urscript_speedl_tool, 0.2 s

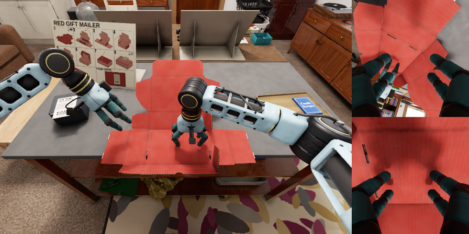R 47 498 326, 1 100 0, -100 1 -1, 61, tips 18 -39 131, 19 39 131, -19 39 131, -19 -39 131. L -180 396 347, 48 88 -1, -41 23 88, 62, tips 19 39 131, 19 -39 131, -19 -39 132, -19 39 131. Base. Head 0 49. Camera 1310, 0 75 66, 100 0 0

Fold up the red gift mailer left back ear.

speedl(in_tool([0.001, 0.003, 0.066, 0.00, 0.00, 0.00]), a=5) # right
rq_move(114) # right
set_thumb([0.000, 0.000, 0.000]) # right
set_index([0.000, 0.000, 0.000]) # right
set_middle([0.000, 0.000, 0.000]) # right
set_ring([0.000, 0.000, 0.000]) # right
speedl(in_tool([0.082, 0.140, 0.079, 0.19, -0.30, 0.35]), a=5) # left
rq_move(113) # left
set_thumb([0.000, 0.000, 0.000]) # left
set_index([0.000, 0.000, 0.000]) # left
set_middle([0.000, 0.000, 0.000]) # left
set_ring([0.000, 0.000, 0.000]) # left
set_base([0.000, 0.000, 0.00])
set_head([0.00, 0.00])
